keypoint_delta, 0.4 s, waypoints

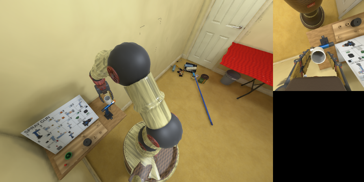R -244 700 440, 0 100 0, -85 0 -53, 62. Base. Camera 955, 0 80 60, 100 0 0

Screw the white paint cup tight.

R500500500484500490517500511
